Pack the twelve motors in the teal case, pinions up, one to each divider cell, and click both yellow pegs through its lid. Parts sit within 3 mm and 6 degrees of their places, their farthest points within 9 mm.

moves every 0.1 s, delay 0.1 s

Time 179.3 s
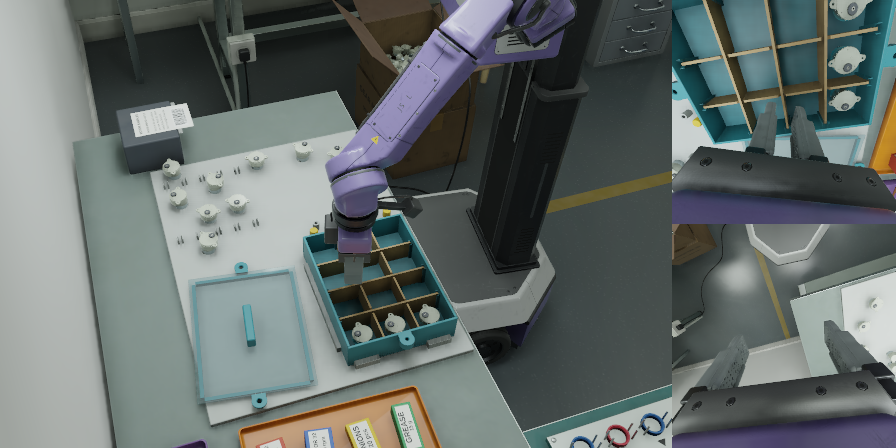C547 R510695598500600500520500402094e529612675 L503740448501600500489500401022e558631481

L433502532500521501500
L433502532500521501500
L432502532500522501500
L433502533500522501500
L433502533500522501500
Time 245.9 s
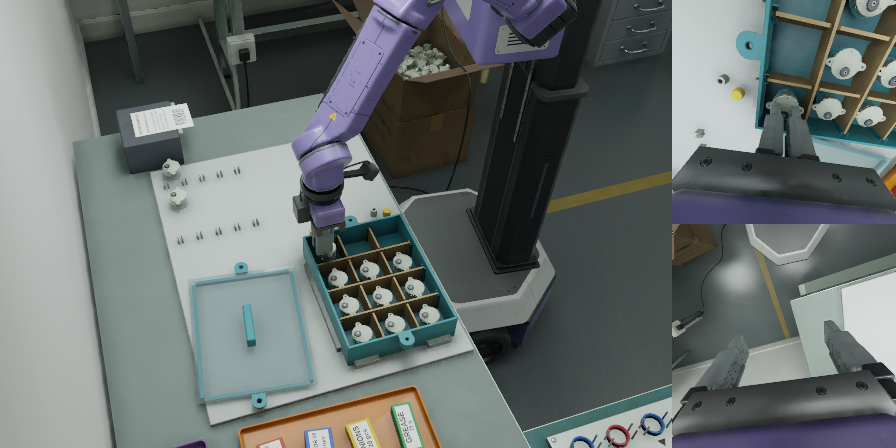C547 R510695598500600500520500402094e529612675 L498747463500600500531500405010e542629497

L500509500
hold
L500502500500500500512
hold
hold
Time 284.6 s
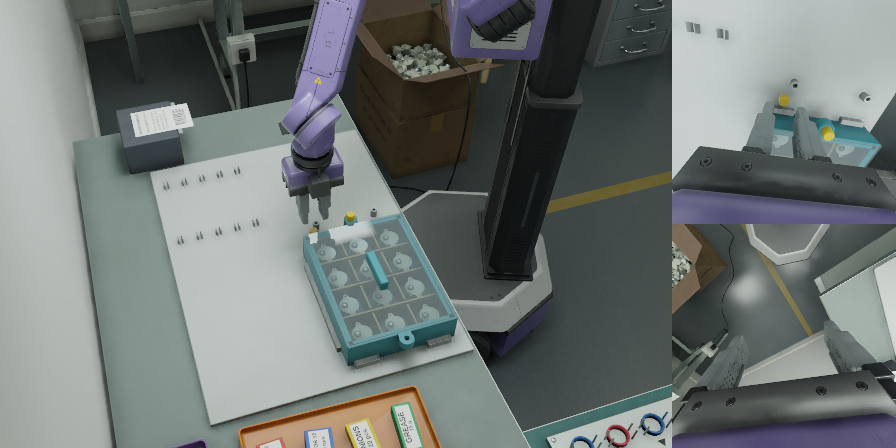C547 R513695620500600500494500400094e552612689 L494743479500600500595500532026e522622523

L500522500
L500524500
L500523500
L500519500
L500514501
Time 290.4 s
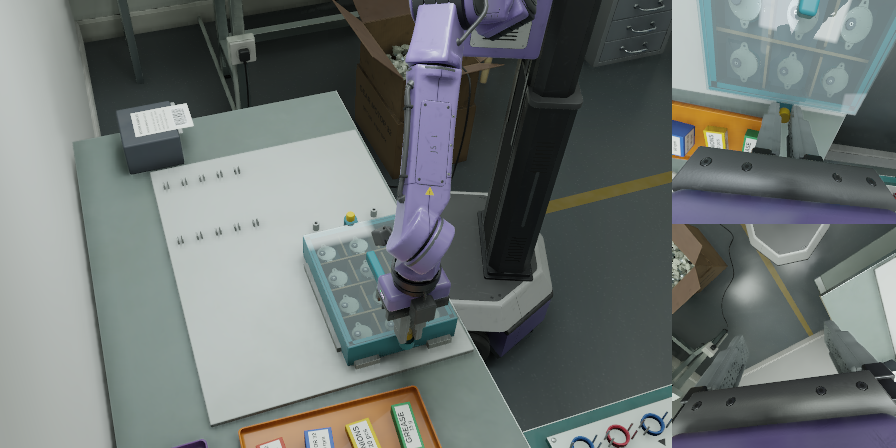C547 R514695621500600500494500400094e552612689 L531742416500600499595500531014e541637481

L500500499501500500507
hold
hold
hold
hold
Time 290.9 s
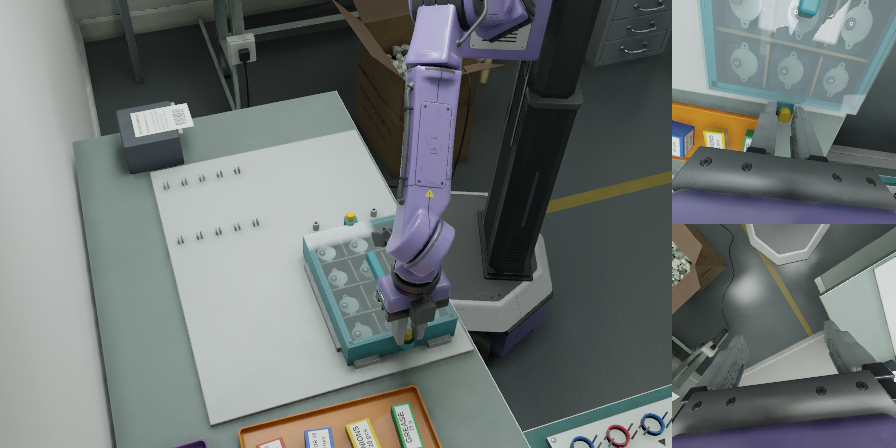C547 R513695620500600500494500400094e552612689 L531743416500600500595500531021e541636481

L500498500
L500493501
L500488500
L500487500
L500490500
L500494501
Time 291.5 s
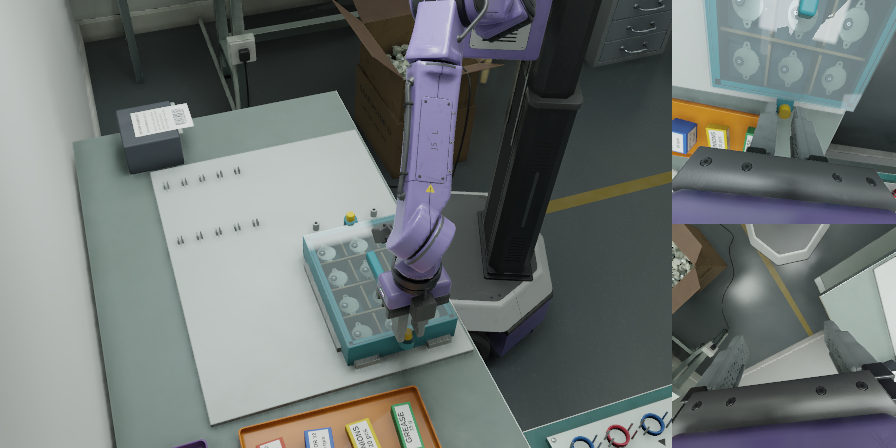C547 R513695620500600500494500400094e552612689 L531739416500600500595500531021e541634482

hold
hold
L500499500500500500479
hold
hold
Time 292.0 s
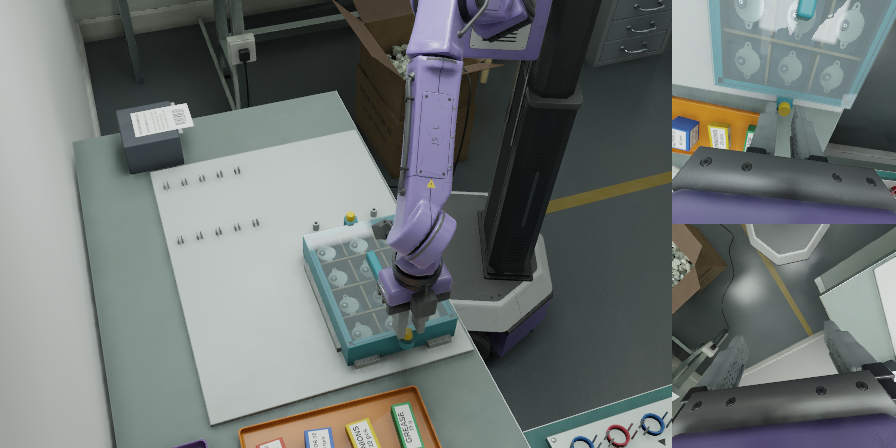C547 R513695620500600500494500400094e552612689 L531738416500600500595500531000e541634483

L500500500
hold
L500503500
L500505500
L500507500
L500508501
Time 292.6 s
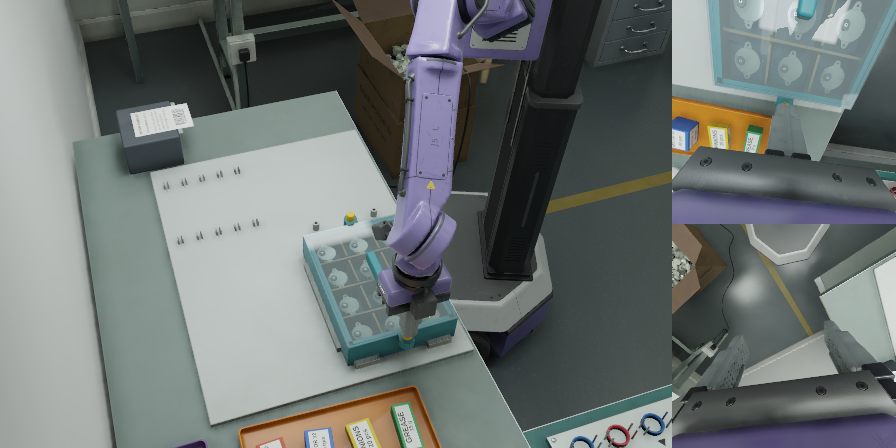C547 R513695620500600500494500400094e552612689 L531739416500600500595500531000e541634482

L500509501
L501509501
L501512501
L501514501
hold
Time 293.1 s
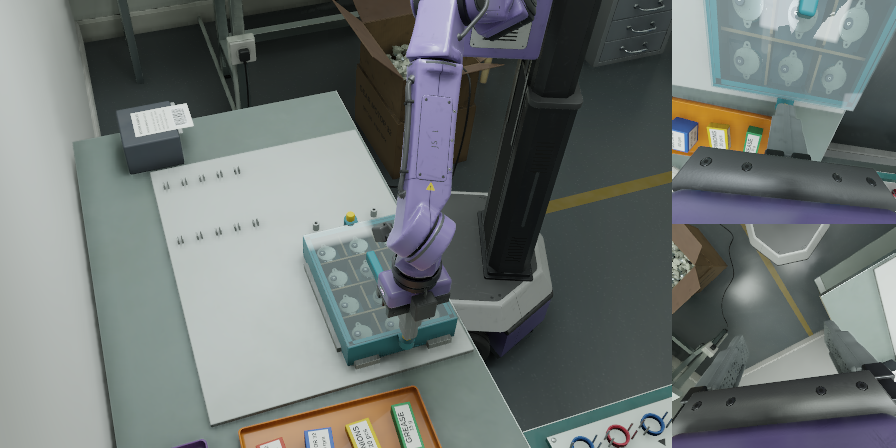C547 R514695620500600500494500400094e552612689 L531740416500600499595500531000e541635482

hold
hold
L500516501
L500518501
hold
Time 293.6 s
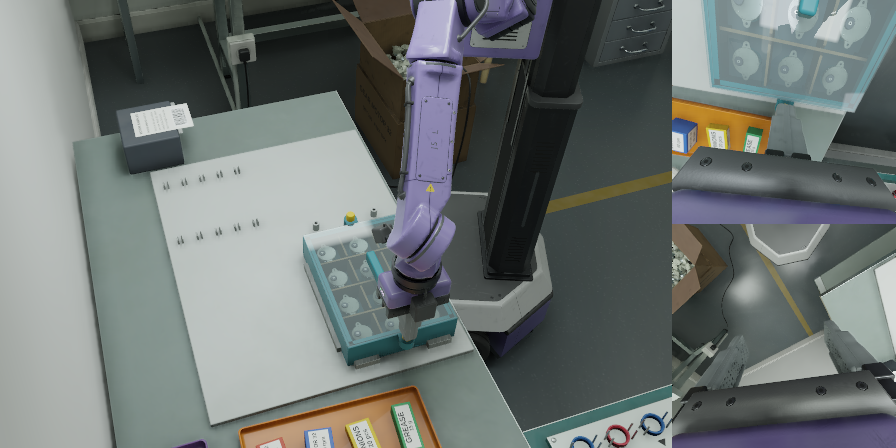C547 R514695620500600500494500400094e551612689 L531741416500600499595500531000e541636481

hold
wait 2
L501506501
L501498501
L500490501
L500482501501500500540
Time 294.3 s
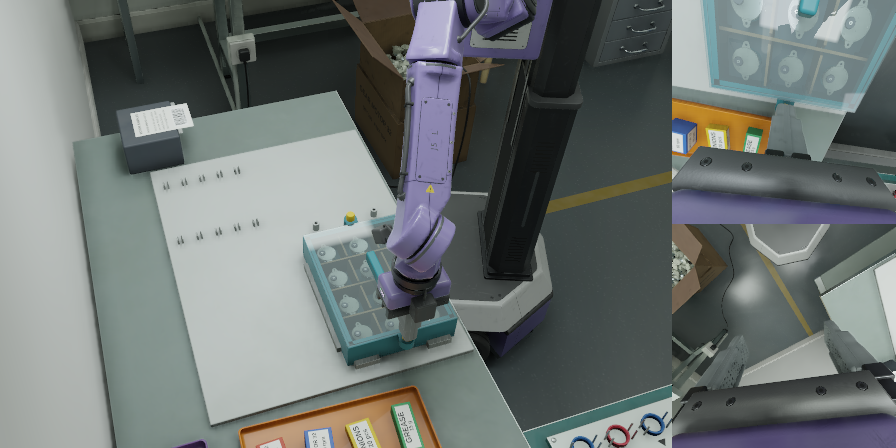C547 R513695620500600500494500400094e552613689 L531741416500600500595500531000e541635482

L500467501500500500540
L501455501500500500540
L501449500500500500523
L500449500
L500459500
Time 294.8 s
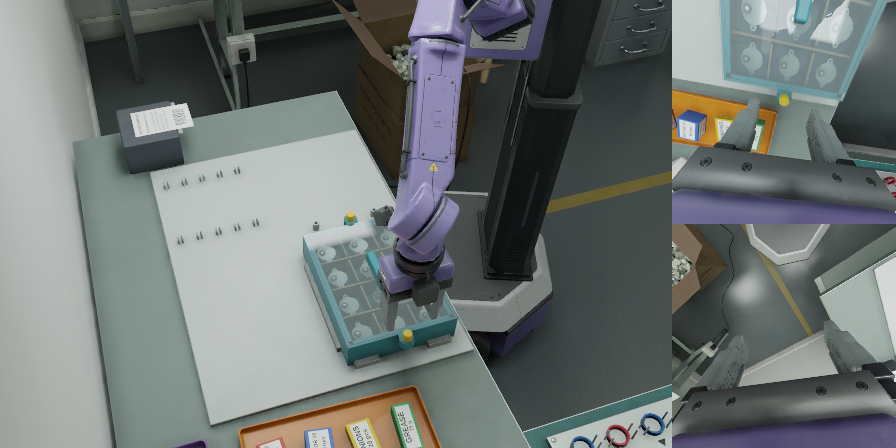C547 R513695620500600500494500400094e552612689 L531728416500600500595500531060e542628487

L500469500
hold
L500491500
hold
hold
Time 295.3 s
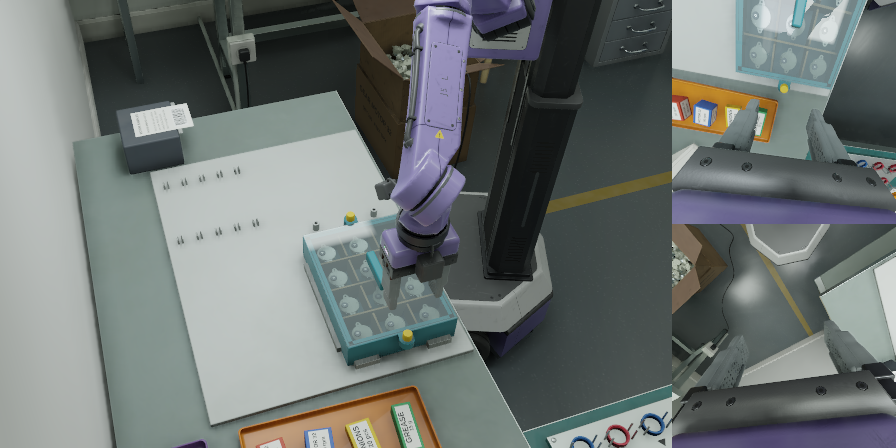C547 R513695620500600500494500400094e552612689 L531718416500600500595500531060e543624489

hold
hold
hold
hold
L501500500
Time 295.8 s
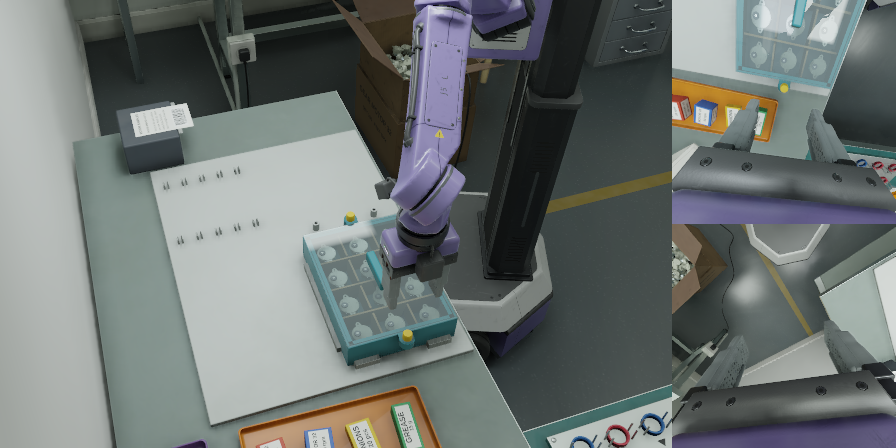C547 R513695620500600500494500400094e552612689 L531718416500600500595500531060e543624489

hold
L501500501
hold
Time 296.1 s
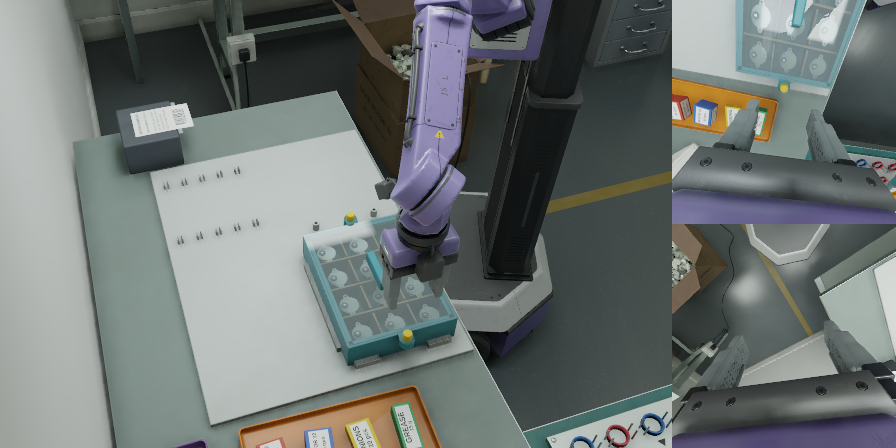C547 R513695620500600500494500400094e552612689 L531718416500600500595500531060e543624489

hold
hold
hold
hold
hold
L500500500
done
